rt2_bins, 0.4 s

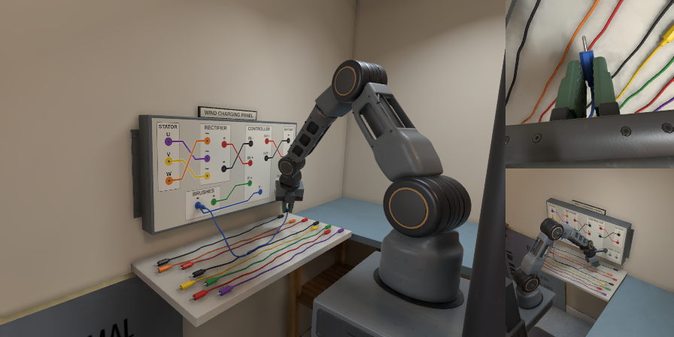R 530 -190 92, 28 -30 -91, -72 -70 1, 12. Base. Camera -62 615 378, 69 -71 -15, -72 -70 3

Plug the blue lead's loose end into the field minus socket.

0 133 141 138 126 127 185 254 128 128 128
